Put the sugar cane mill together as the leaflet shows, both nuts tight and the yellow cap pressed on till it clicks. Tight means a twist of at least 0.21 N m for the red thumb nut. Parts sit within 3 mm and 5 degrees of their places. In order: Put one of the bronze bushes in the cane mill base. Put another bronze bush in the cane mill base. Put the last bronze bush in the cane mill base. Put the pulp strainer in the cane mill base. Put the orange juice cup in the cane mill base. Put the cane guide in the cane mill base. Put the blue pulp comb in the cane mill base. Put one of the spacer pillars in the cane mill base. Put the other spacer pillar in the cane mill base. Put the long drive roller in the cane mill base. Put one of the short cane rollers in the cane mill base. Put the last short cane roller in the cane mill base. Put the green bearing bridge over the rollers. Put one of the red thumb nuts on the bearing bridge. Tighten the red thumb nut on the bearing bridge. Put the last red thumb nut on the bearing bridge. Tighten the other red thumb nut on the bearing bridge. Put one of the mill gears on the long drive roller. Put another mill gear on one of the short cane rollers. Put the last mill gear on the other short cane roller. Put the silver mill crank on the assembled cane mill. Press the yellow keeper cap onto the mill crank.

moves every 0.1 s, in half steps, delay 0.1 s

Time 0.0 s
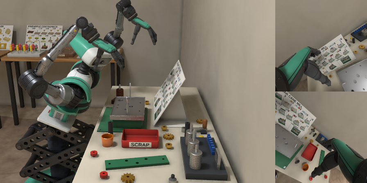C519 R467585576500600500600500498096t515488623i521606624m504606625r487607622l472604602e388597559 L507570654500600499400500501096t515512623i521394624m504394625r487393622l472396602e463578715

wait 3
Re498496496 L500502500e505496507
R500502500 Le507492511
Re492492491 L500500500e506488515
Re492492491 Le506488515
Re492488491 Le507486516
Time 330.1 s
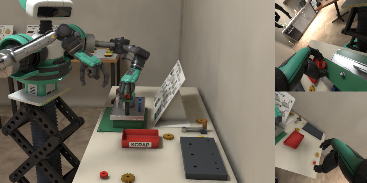C519 R456589532500600500599500485067t515506624i524588625m506587625r490540566l478539559e362572497 L486627605500600501550499587038t515480624i524427625m507427625r490460566l479461559e475584700

L502500501498388499500
L503498500498392499500
L501498498498394499500e490504515
L501498498498392499500
L502498501498390499500
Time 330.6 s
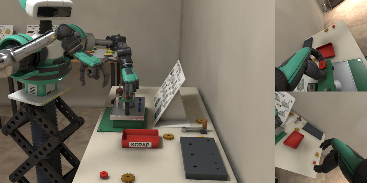C519 R456589532500600500599500485067t515506624i524588625m506587625r490540566l478539559e362572497 L486628605499600501460499592038t515480624i524427625m507427625r490460566l479461559e470581711

L503498503500386497500
L502498501501386498500e538512422
L502498501501384498500e540504404
L503498500503412497500
L502496501503454497500
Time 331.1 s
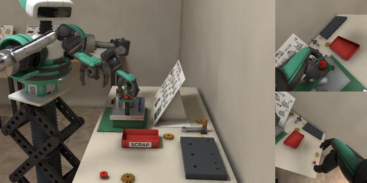C519 R456589532500600500599500485067t515506624i524588625m506587625r490540566l478539559e362572497 L487627605499600499402499520038t515480624i524427625m507427625r490460566l479461559e476585698

hold
L500498503
hold
hold
hold
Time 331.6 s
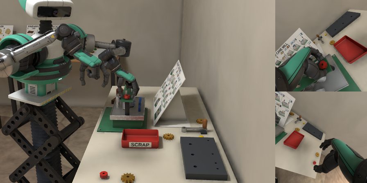C519 R456589532500600500599500485067t515506624i524588625m506587625r490540566l478539559e362572497 L487627606500600499400500509038t515480624i524427625m507427625r490460566l479461559e477585692

L501500498
hold
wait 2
Lt500495500i500505500m500505500
hold
Lt500495500i500505500m500505500
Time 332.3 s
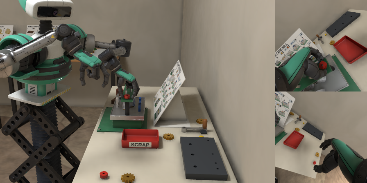C519 R456589532500600500599500485067t515506624i524588625m506587625r490540566l478539559e362572497 L487627605500600500400500509037t515479624i524428625m507428625r490460566l479461559e477585692

L500500500t500501500i500505500m500505500
Li500505500m500505500
Li500505500m500505500
Li500505500m500505500
Li500505500m500505500
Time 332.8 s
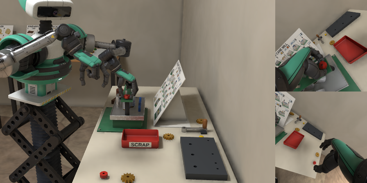C519 R456589532500600500599500485067t515506624i524588625m506587625r490540566l478539559e362572497 L487627605500600500400500509028t515479625i524436625m507436625r490460566l479461559e477585692

Lt500494499i499502499m500502499
Lt501487498i499504498m499504498r500499498l500500498
Lt501481496i498507497m499506496r500500497
Lm499507497l501500497
Lt502482496i499510498m500509497r500500497
Li499510497r500500497l501500498
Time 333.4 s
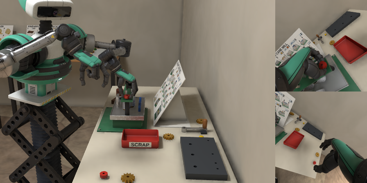C519 R456589532500600500599500485067t515506624i524588625m506587625r490540566l478539559e362572497 L487627605500600500400500509024t515476624i523437625m506438625r490460563l479461557e477585692

Lt502483496l500500498
Lr500500497l500500498
L498500499500526500500
L498500499500568500500r500499497l500499498
L497500497499600502500e470480587
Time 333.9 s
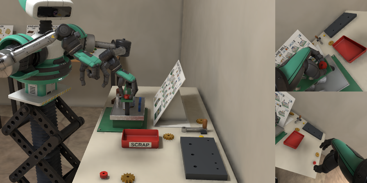C519 R456589532500600500599500485067t515506624i524588625m506587625r490540566l478539559e362572497 L487627605500600500402500520023t515476624i524438625m506438625r490460560l479460554e477585693

L497500497499612502500
L497500497499614502500r500499498l500499498
L497500497499612502500
L496500499497608500500
L496500499496604502500t501482495r499499499
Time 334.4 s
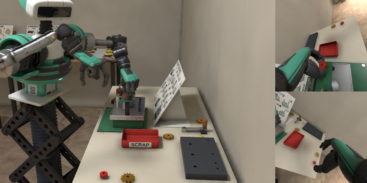C519 R456589532500600500599500485067t515506624i524588625m506587625r490540566l478539559e362572497 L487627605500600502459498591023t515476625i524438625m506439625r490459557l478459551e471581710

L496500499497604503500
L497500500499608502500
L497500500500612500500e528512440
L497500500499614502500
L497500500499616502500
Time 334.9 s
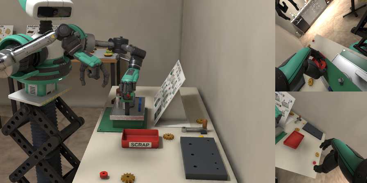C519 R456589532500600500599500485067t515506624i524588625m506587625r490540566l478539559e362572497 L486628605500600501547499588023t515476624i524438625m506439625r490458556l478459551e473583704

L497500503500614500500e530504406
L497500503501614498500
L499500502501614498500
L500500503500598500500e512488416
L500500503501558498500
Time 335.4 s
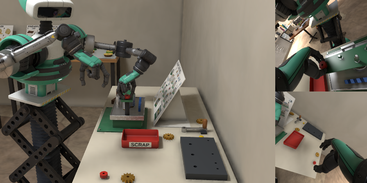C519 R456589532500600500599500485067t515506624i524588625m506587625r490540566l478539559e362572497 L486628605500600500599500510023t516476624i524438625m506439625r490458556l478459551e480585682

hold
hold
hold
L500500500502500501500
hold
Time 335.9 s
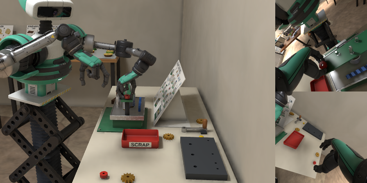C519 R456589532500600500599500485067t515506624i524588625m506587625r490540566l478539559e362572497 L486628605501600500600499494023t515476624i524438625m506439625r490458556l478459551e480583676

Lt500489498i499506499m500505498r500499500
Lt500498500i500501500m500501500r500499500
Lt500501500i500499500m500499500r500501500
Lt500501500i500498500m500498500r500501500
Lt500502500i500498500m500498500
Lt500502500i500497500m500497500
Lt500506500i500491500m500489500r500501502l500501501
L500498500t500504500r500501504l500501503
Lt500501500m500493500r500501507l501503504
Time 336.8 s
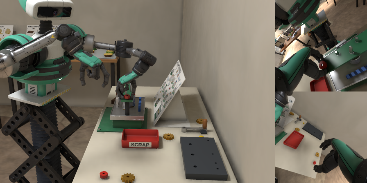C519 R456589532500600500599500485067t515506624i524588625m506587625r490540566l478539559e362572497 L486628605500600501600500494033t515480625i524432626m506433626r490459557l478459551e480583675

Lt500498500l501501505
Li499500500r500500504
Lr500500502l500500503
L500500500500486500500r500500502
L500500500498448499500r500500502l500500502
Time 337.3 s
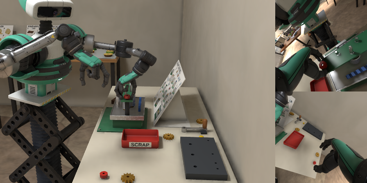C519 R456589532500600500599500485067t515506624i524588625m506587625r490540566l478539559e362572497 L486628605500600501600500494040t516481625i524427626m506426626r490460564l479461557e480583675

L500500500500412500500
L500500500500394500500e484506593
L501500498500390500500
L501500498500390500500
L501498498498392499500e469490591
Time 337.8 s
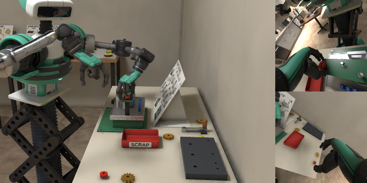C519 R456589532500600500599500485067t515506624i524588625m506587625r490540566l478539559e362572497 L486628605500600501581499558039t516481625i523427626m506426626r490460566l478461559e478584692

L501498498498392499500
L503498500498392499500
L503498500497394500500
L502498501498396499500
L500500500498396499500
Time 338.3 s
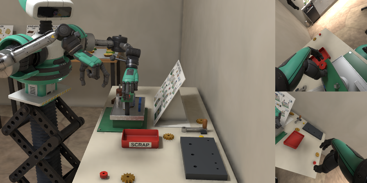C519 R456589532500600500599500485067t515506624i524588625m506587625r490540566l478539559e362572497 L487628604499600501503499600039t516481625i523427626m506426626r490460566l478461559e471581709

L502500501498396499500
L503498500498394499500e516500474
L504498501501392498500
L503498500501392498500
L502498501501400498500
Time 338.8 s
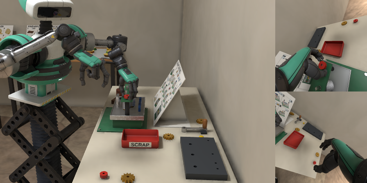C519 R456589532500600500599500485067t515506624i524588625m506587625r490540566l478539559e362572497 L487628605498600499424499565039t516481625i523427626m506426626r490460566l478461559e473581707

L502498501503436497500
L500498503503474497500
hold
hold
L500500500
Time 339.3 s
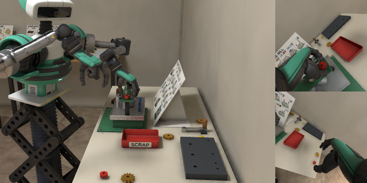C519 R456589532500600500599500485067t515506624i524588625m506587625r490540566l478539559e362572497 L487627605500600499403500523039t516481625i523427626m506426626r490460566l478461559e477583696

hold
Lt499496500i500505500m500504500
Lt499494500i500506500m500506500
Li500506500m500506500
Lt500500499i500506500m500506500
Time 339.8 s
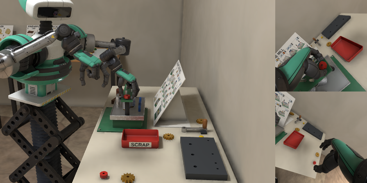C519 R456589532500600500599500485067t515506624i524588625m506587625r490540566l478539559e362572497 L487628605500600499403500523034t515478625i523430626m506429626r490460566l478461559e477583696

Lt500501500i500506500m500506500
Li500506500m500506500
Li500507499m500506499
Lt500497499i500503499m500502499
Lt501485497i499506498m500505497r500500499l501500499
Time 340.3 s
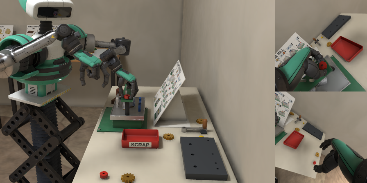C519 R456589532500600500599500485067t515506624i524588625m506587625r490540566l478539559e362572497 L488628605500600499403500523027t515479625i524438626m506437626r490460566l478461559e477583696

Lt502475493i498510496m499510495r500500497l501500497
Lt503470491i498514495m499513494
Lr500500497
L500498500t503471491i497515495m499514494r500500497l500500498
Ll500499498
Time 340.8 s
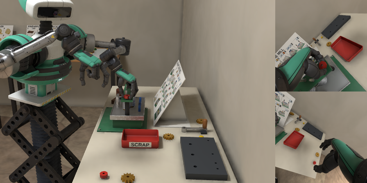C519 R456589532500600500599500485067t515506624i524588625m506587625r490540566l478539559e362572497 L487628605500600500403500524023t515476624i524439625m506438625r490460563l479461556e477583696

Lr500500497l500499498
hold
L500498500500508500500i498515494r500499497l500499498
L500500500500542500500e487488538
L498500499499576502500
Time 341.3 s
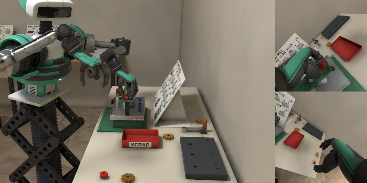C519 R456589532500600500599500485067t515506624i524588625m506587625r490540566l478539559e362572497 L487628605500600500404500528023t515476624i523439626m505438625r490459559l479459553e477583696

L498500499499596502500t502471490r500499498l500499498
L496500499499602502500
L496500499500602500500
L496500499497602500500t501472490r499499499e486486527
L496500499497602500500
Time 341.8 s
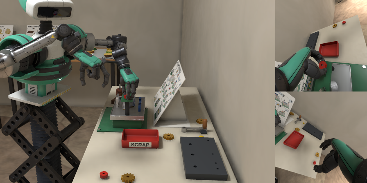C519 R456589532500600500599500485067t515506624i524588625m506587625r490540566l478539559e362572497 L487628604500600501455499589022t516476624i523439625m505439625r490458556l478458551e471581710

L497500500499602502500
L497498500499602502500
L497498500499602502500t499472491r500499500
L497498500499602502500
L497498500499594502500
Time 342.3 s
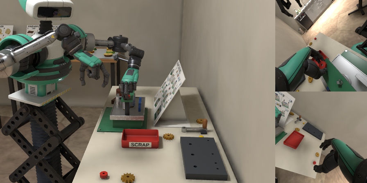C519 R456589532500600500599500485067t515506624i524588625m506587625r490540566l478539559e362572497 L486628604500600501538499592022t518476624i523439625m505439625r490457556l478458551e473582706

L497498500499560502500t496472491m501512495
hold
Lt492472490
hold
hold
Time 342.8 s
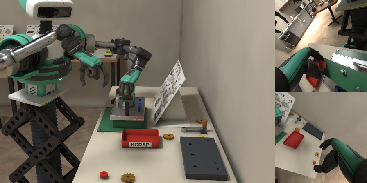C519 R456589532500600500599500485067t515506624i524588625m506587625r490540566l478539559e362572497 L486628604500600500567500574022t520476624i523438625m506439625r490457556l478458551e476584697

hold
Lt491472490
L497498500
hold
L497498500
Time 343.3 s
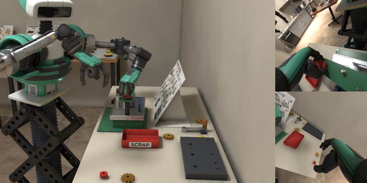C519 R456589532500600500599500485067t515506624i524588625m506587625r490540566l478539559e362572497 L486628605500600500567500574022t518476624i523439625m506439625r490457556l478458551e476584697

hold
Lt491472490
Lt493473491i498514495m500511495
Lt495487497i499507498m500505498
Lt501500500i500499500m500501500
Lt500501500m500499500
L499498502501502498500t500501500i500498500m500498500
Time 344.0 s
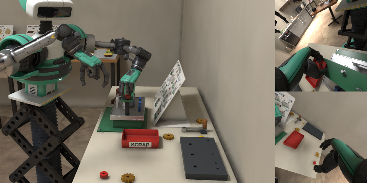C519 R456589532500600500599500485067t515506624i524588625m506587625r490540566l478539559e362572497 L486628605500600500567500574024t518477625i523438625m506439625r490457556l478458551e476584697

Lt499501500i500498500m500498500
Lt500502500i500496500m500497500
Lt498507499i500490500m500489499r500500503l500501501
Lt498504500m500490500r500501504l501502505
Lt497501500r500504505l500502504
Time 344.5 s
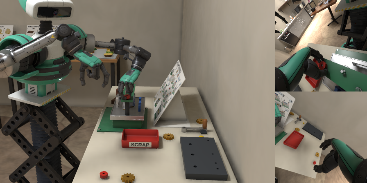C519 R456589532500600500599500485067t515506624i524588625m506587625r490540566l478539559e362572497 L486628605500600501568499574032t518481624i523433625m506434625r490457556l478458551e476584697

Lt498497500m500498500r500502506l501502506
Lr500500504
Lr500499503l501500504
Lr500500502l500500502
hold
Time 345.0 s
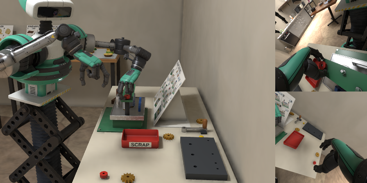C519 R456589532500600500599500485067t515506624i524588625m506587625r490540566l478539559e362572497 L486628605500600501568499574039t515480624i523427625m506427625r490459564l479461559e476584697

hold
Lr500500501
L500500500500474500500e494492521
L501500498500432500500
L503498500500426500500
L499498502499458502500
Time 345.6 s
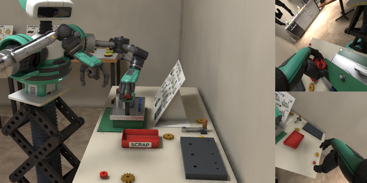C519 R456589532500600500599500485067t515506624i524588625m506587625r490540566l478539559e362572497 L486628604500600501545499589039t515480624i523427625m506427625r490460566l478461559e475583701

hold
hold
L501500498
hold
hold
hold
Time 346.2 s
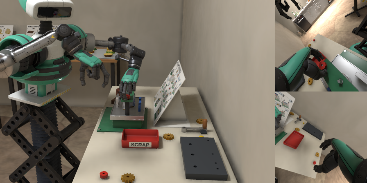C519 R456589532500600500599500485067t515506624i524588625m506587625r490540566l478539559e362572497 L486628604499600501536500593039t515480624i523427625m506427625r490460566l478461559e473582705

L502500501
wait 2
L500500500
hold
Lt500497500i501504500m500503500
Lt500495500i501505500m500505500
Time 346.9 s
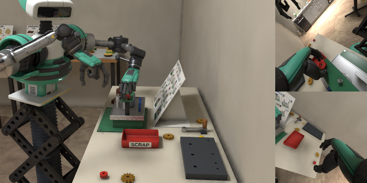C519 R456589532500600500599500485067t515506624i524588625m506587625r490540566l478539559e362572497 L486628605499600501536500593039t515480624i523427625m506427625r490460566l478461559e473582705

Li500505500
Lt500496500i500506500m500505500
Lt500501500i500505500m500505500
Li500506500m500505500
Li500506500m500505500
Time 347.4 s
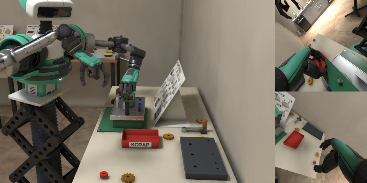C519 R456589532500600500599500485067t515506624i524588625m506587625r490540566l478539559e362572497 L486628605499600501536500593028t515478624i524435626m506434625r490460566l478461559e473582705

Li500501500m500505500
Lt500494499i499504499m500502499
Lt501482496i498508497m500506497r500500498l501499498
Lt502474493i498513496m500510495r500500497
Lt501480495i498511496m500508496l501499497
Lt502480495i498512496m499509496r500500497
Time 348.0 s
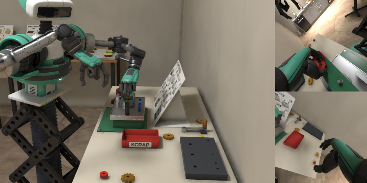C519 R456589532500600500599500485067t515506624i524588625m506587625r490540566l478539559e362572497 L486628605499600501536500593024t515476624i524437626m506437625r490459564l479460558e473582705

Lr500500497l500500498
Ll500500498
Lr500500497l500500498
hold
Lt502479494r500499497l500499498
L500498500500506500500
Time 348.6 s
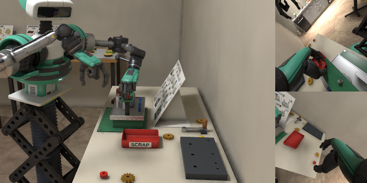C519 R456589532500600500599500485067t515506624i524588625m506587625r490540566l478539559e362572497 L486628605499600501536500593023t515476624i524437626m505438625r490460559l479460554e473582705

L500498500500530500500t502478494i498513496m500510496r500499498l500499498
L499498502500548500500r500499498l500499498
L499498502500538500500t501478493i498514495e510500475
Lt499475492i498515494m500511495r500499499
L497498500500504500500t497473491i498516494m500512495r500499499
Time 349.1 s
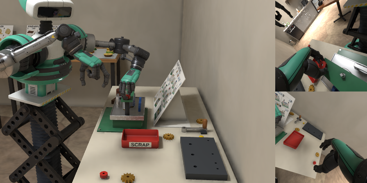C519 R456589532500600500599500485067t515506624i524588625m506587625r490540566l478539559e362572497 L486628605499600501557500582022t519475624i524437626m505438625r490458556l478458551e475583701

hold
Lt496473491
L499498502500512500500m501511495
L499498502500530500500
L497500500500542500500
